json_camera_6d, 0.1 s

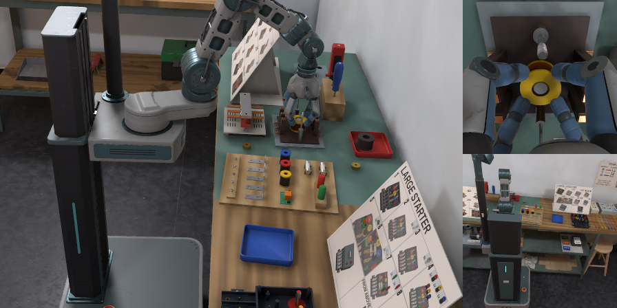R 225 -120 1930, -7 83 56, -70 -43 56, 45, tips 0 -31 157, 33 0 157, 0 33 158, -32 0 157. Base. Camera 1017, 6 -83 -55
{"arm": {"position": [0.225, -0.120, 1.930], "rotation": [-0.707, 0.355, -0.611, -0.704, -0.434, 0.562], "gripper": 0.045, "thumb": [0.000, -0.031, 0.157], "index": [0.033, 0.000, 0.157], "middle": [0.000, 0.033, 0.158], "ring": [-0.032, 0.000, 0.157]}, "base": [0.000, 0.000, 0.000]}

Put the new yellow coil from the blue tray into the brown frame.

{"arm": {"position": [0.225, -0.118, 1.932], "rotation": [-0.708, 0.357, -0.610, -0.704, -0.433, 0.563], "gripper": 0.031, "thumb": [0.000, -0.018, 0.152], "index": [0.014, 0.002, 0.149], "middle": [0.002, 0.012, 0.149], "ring": [-0.014, 0.002, 0.150]}, "base": [0.000, 0.000, 0.000]}
